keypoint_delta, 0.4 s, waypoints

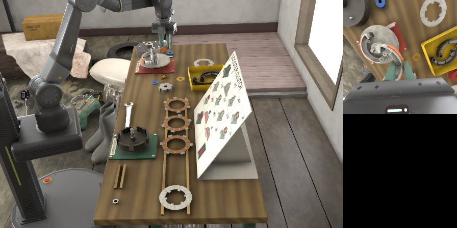R -64 776 1707, 1 100 0, 94 -1 -34, 22. Base. Camera 929, -2 57 82, 100 4 0

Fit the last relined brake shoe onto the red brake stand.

R500500500521500493480500508 B508545500
